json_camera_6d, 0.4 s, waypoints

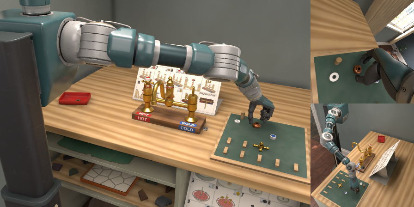R 431 68 1244, -2 89 45, 93 -15 34, 46, tips 15 16 124, 23 77 125, 6 78 126, -10 40 66, -22 39 60. Base. Camera 1512, 2 -89 -45
{"arm": {"position": [0.431, 0.068, 1.244], "rotation": [-0.374, -0.421, 0.826, 0.927, -0.151, 0.343], "gripper": 0.046, "thumb": [0.015, 0.016, 0.124], "index": [0.023, 0.077, 0.125], "middle": [0.006, 0.078, 0.126], "ring": [-0.010, 0.040, 0.066], "little": [-0.022, 0.039, 0.060]}, "base": [0.000, 0.000, 0.000]}

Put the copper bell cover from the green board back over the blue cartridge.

{"arm": {"position": [0.430, 0.087, 1.254], "rotation": [-0.374, -0.421, 0.826, 0.927, -0.151, 0.343], "gripper": 0.047, "thumb": [0.015, 0.016, 0.124], "index": [0.024, 0.077, 0.126], "middle": [0.006, 0.078, 0.125], "ring": [-0.010, 0.040, 0.065], "little": [-0.021, 0.039, 0.060]}, "base": [0.000, 0.000, 0.000]}
